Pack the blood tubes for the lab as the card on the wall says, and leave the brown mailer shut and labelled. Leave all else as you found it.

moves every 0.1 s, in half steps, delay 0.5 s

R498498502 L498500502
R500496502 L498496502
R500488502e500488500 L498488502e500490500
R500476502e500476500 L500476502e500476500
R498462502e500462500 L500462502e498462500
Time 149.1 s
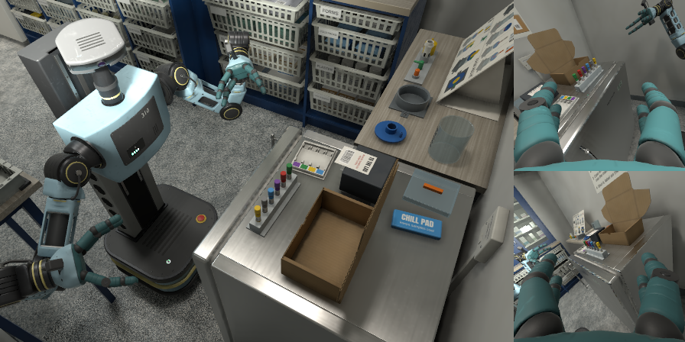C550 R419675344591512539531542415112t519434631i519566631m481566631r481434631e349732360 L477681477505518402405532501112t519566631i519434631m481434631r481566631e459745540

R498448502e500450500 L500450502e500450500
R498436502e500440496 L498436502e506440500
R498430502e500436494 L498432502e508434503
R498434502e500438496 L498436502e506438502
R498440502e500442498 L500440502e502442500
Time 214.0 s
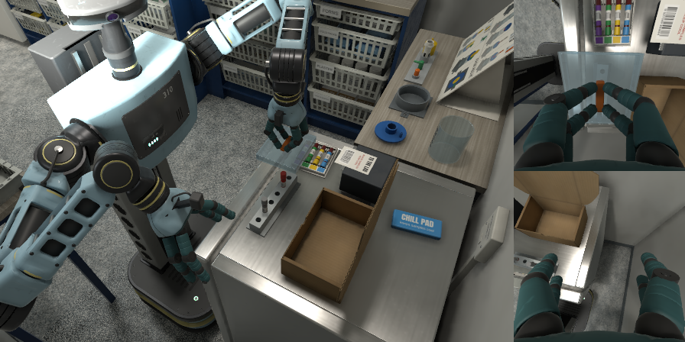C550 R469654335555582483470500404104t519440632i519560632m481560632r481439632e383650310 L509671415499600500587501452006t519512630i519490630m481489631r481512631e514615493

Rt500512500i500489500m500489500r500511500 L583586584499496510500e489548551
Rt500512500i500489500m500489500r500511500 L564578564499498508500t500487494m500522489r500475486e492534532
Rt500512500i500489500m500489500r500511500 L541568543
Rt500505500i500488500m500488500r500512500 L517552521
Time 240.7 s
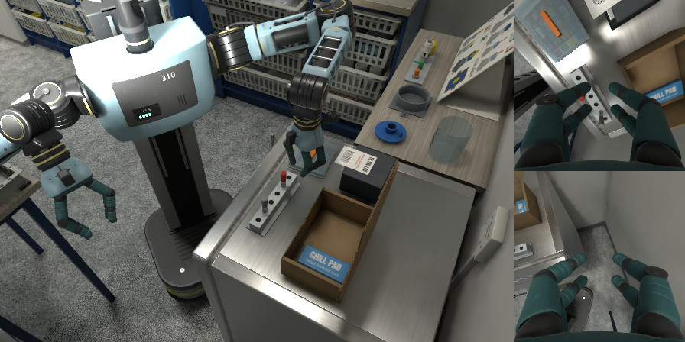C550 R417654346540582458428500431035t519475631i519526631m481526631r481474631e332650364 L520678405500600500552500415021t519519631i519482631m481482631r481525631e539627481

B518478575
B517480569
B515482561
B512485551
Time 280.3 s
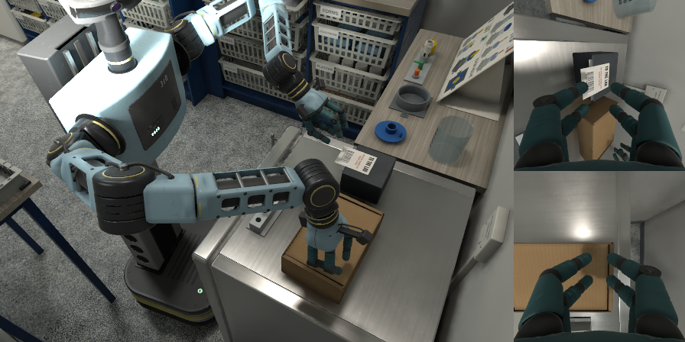C550 R528683339522596485445500417019t519482631i519518631m481518631r481482631e441618335 L541680430564566460556425465030t518523631i519477631m481477631r481523631e496629526

hold
L498518500
L496536500
L494562502
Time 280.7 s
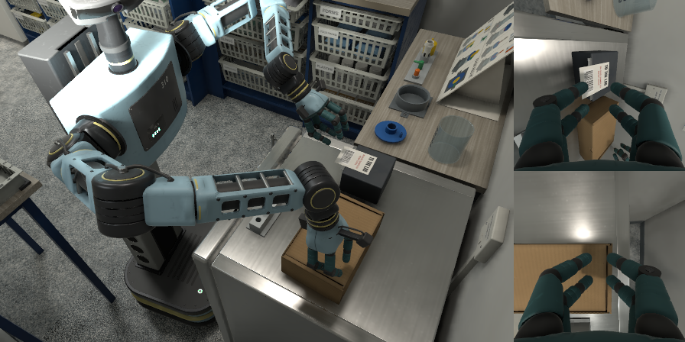C550 R528683339523596485445500417019t519482631i519518631m481518631r481482631e441618334 L541680430564566460556425465030t518523631i519477631m481477631r481523631e496629526

L494576502
L494574502
L494560500e511522487
L494538500500498500500
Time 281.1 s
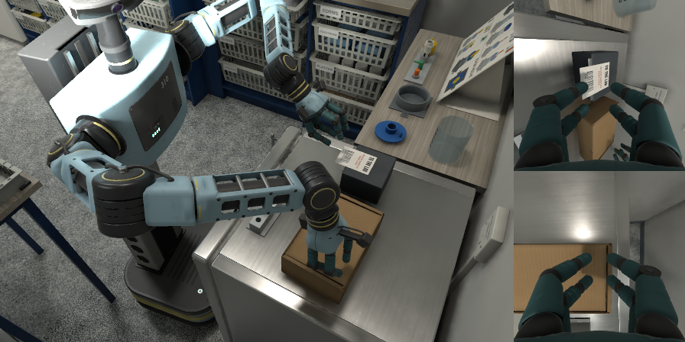C550 R528683339523596486445500417019t519482631i519518631m481518631r481482631e441618334 L541682429564566461556425465030t518523631i519477631m481477631r481523631e497630526

L496520502
hold
hold
hold
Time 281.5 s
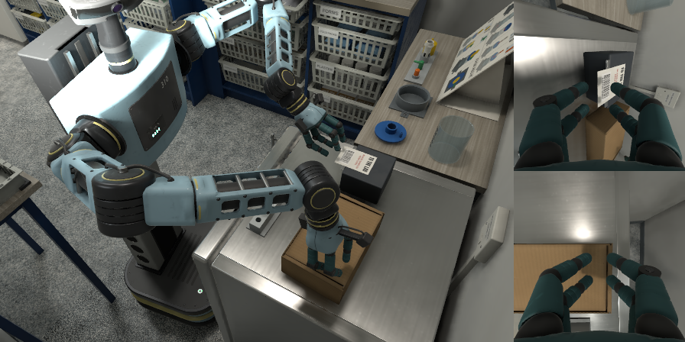C550 R528683339523596485445500417019t519482631i519518631m481518631r481482631e441618334 L541694429564566461556425465030t518523631i519477631m481477631r481523631e498635524

L511498491
L525498484498500500500
L533498478
L531498480
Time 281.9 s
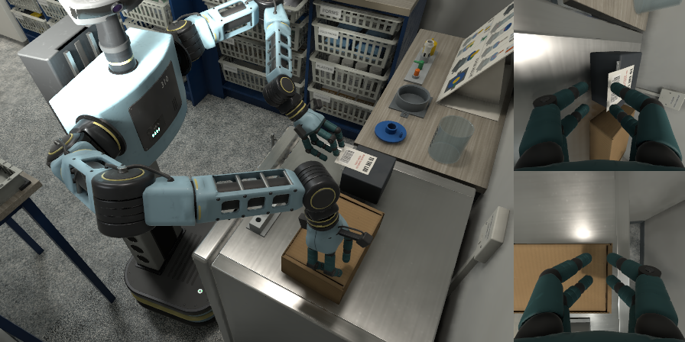C550 R528683339523596485445500417019t519482631i519518631m481518631r481482631e441618334 L541696430565566461556425466030t518523631i519477631m481477631r481523631e499636523

L519498485
hold
L502498498
hold
hold
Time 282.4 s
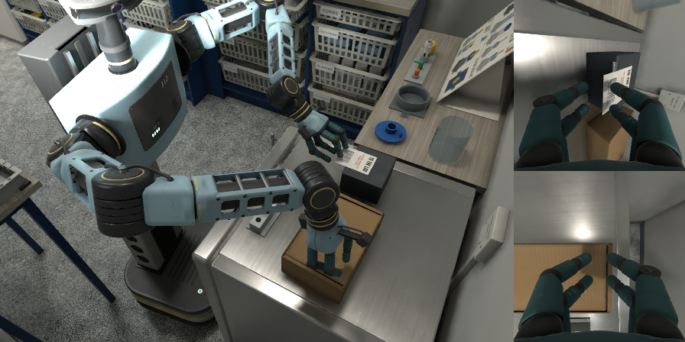C550 R528683339523596485445500417019t519482631i519518631m481518631r481482631e441618334 L545696427564566461556425466030t518523631i519477631m481477631r481523631e500636521

hold
Lt500495500i500505500m500505500r500495500
hold
Lt500495500i500505500m500505500r500495500
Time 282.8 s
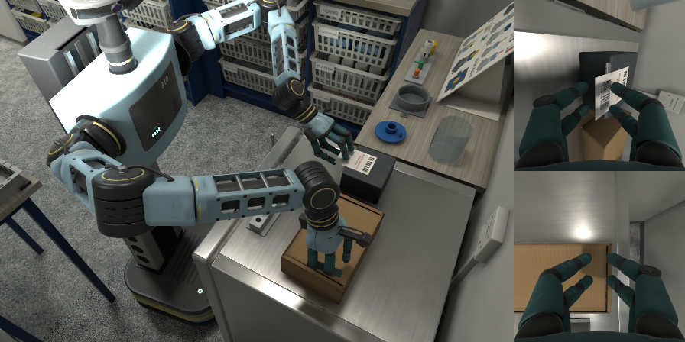C550 R528683339523596485445500417019t519482631i519518631m481518631r481482631e441618334 L547696426564566461556424466030t518523631i519477631m481477631r481523631e501636520

Lt500495500i500505500m500505500r500495500
Lt500495500i500505500m500505500r500495500
Lt500495500i500505500m500505500r500495500
Lt500495500i500505500m500505500r500495500
Lt500495500i500505500m500505500r500495500
Lt500495500i500505500m500505500r500495500
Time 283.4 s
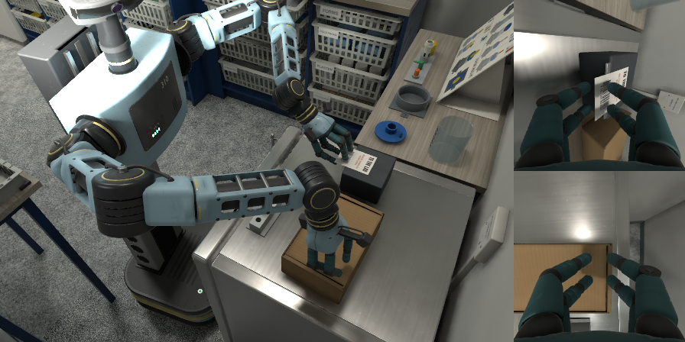C550 R528683339523596485445500417019t519482631i519518631m481518631r481482631e441618334 L547696426565565461556424466020t518518631i519482631m481482631r481518631e501636520

Lt500499500i500505500m500505500r500495500
Li500505500m500505500r500495500
L498500500t500496498i500504498m500504498r500496498
Lt500491496i500509495m500509495r500490495
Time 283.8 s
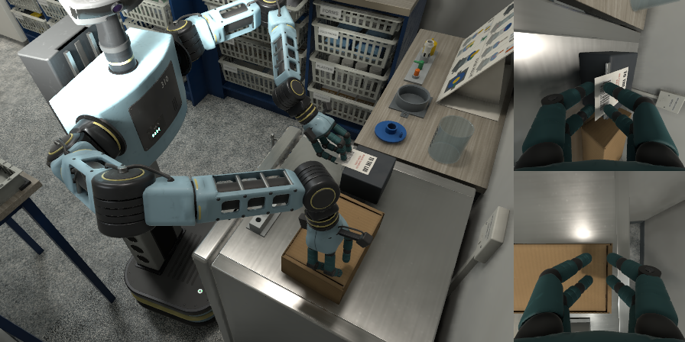C550 R528683339523596485445500417019t519482631i519518631m481518631r481482631e441618334 L547696426565565461556424466008t518512631i519487631m481487631r481513631e501636520

Lt500488494i500514492m500514492r500484491
L500494500t500488495i500514493m500514493r500484492
L502484498502502500500i500512494
L506472496t500490496i500511495m500511495
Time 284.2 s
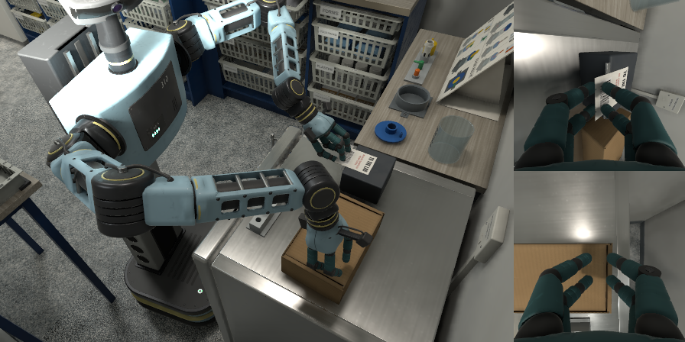C550 R528683339523596485445500417019t519482631i519518631m481518631r481482631e441618334 L546696426565565461556424467003t518510631i519491632m481491632r481510632e501636520

L508462495e498476494
L512452493
L513442491
L515434487
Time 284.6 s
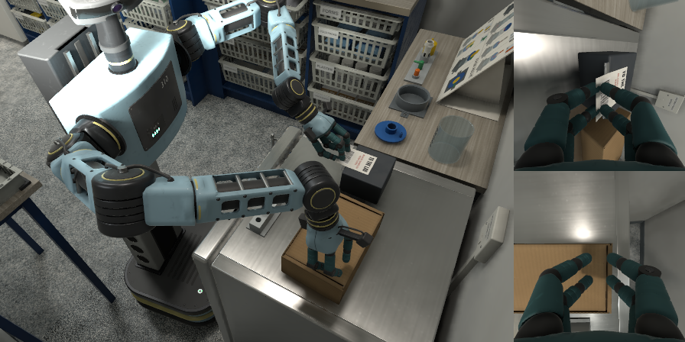C550 R528683339523596486445500417019t519482631i519518631m481518631r481482631e441618334 L547695426565565460556424466000t518508630i519494629m481494629r481508630e501636520

L511428485
L499430460498500498500e504464468
L475444420498502494500
L454460381497504490500
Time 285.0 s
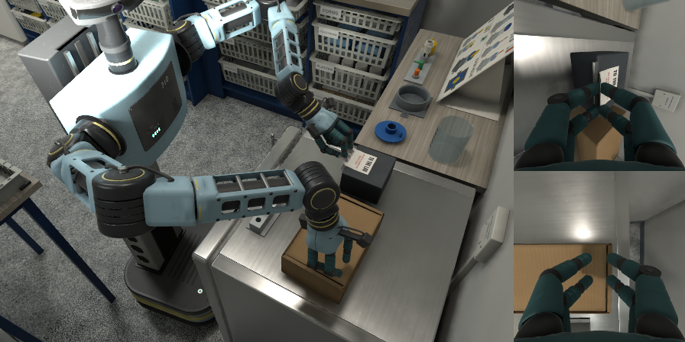C550 R528683339523596485445500417019t519482631i519518631m481518631r481482631e441618334 L549690425564566461556425465000t518507630i519495629m481495629r481507630e500632519

L441472354497506488500e525480369
L438480342495506488500e517488355
L438486338493506490500e508498348
L436494340493504491500e496506345
